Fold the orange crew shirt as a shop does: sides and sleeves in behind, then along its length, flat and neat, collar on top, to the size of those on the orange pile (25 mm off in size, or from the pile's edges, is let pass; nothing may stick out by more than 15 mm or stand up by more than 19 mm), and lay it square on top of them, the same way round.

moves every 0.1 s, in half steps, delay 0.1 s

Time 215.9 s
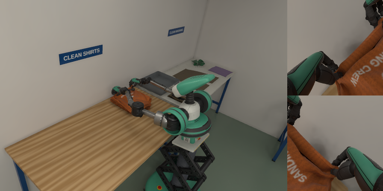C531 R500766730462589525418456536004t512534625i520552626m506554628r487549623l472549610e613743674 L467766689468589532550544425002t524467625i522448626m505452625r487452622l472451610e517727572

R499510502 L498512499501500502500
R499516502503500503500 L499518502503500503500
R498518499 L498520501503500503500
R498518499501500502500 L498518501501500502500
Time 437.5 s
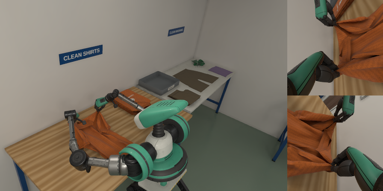C531 R440755597481592534409496459000t515542625i521554626m503548626r488547622l472549610e545742578 L400754549463592513477504403000t514462625i520448626m504450626r488453622l473451610e441732445

R534468505499502504500 L504466468504498501500
R532470504499502504500 L504470470504498501500
R530474506499502504500 L501474471504496501500
R528476503501502504500 L501478473504496499500
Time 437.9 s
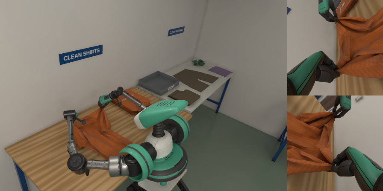C531 R446749598478592534408493460000t515542625i521554626m503548626r488547622l472549610e551742581 L401747542462591515479507402000t514462625i520448626m504450626r488453622l473451610e440731438

R522484504 L501484480
R512492501499502502500 L501492488
hold
hold
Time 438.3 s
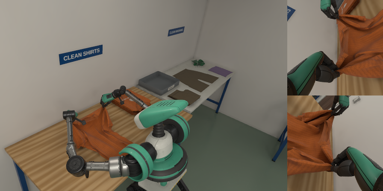C531 R450746599477591534408491462000t515542625i521554626m503548626r488547622l472549610e555742583 L401745539462591516481509402000t514462625i520448626m504450626r488453622l473451610e440731434

hold
hold
hold
R500498500
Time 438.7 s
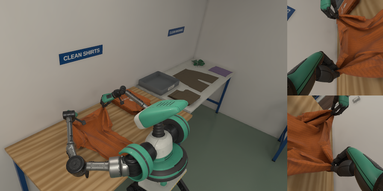C531 R450746599477591534408491462000t515542625i521554626m503548626r488547622l472549610e555743583 L401745539462591516481509402000t514462625i520448626m504450626r488453622l473451610e440731434

hold
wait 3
R510486501502500501500 L504484493501500502500
R520472501503500503500 L508468486503500503500
R528460503503502503500e522486512 L509458482503498503500
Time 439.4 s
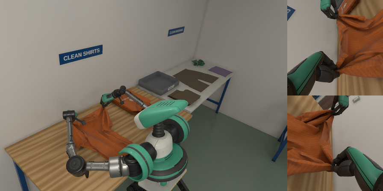C531 R450746599477591535408491462000t515542625i521554626m503548626r488547622l472549610e555742583 L401744539462591516481509402000t514462625i520448626m504450626r488453622l473451610e440731434

R528460503501502502500 L509460480503498503500
R528458503501502504500 L509458480
R528460503503502505500 L509458480503498503500
R530456504 L509454480503498505500
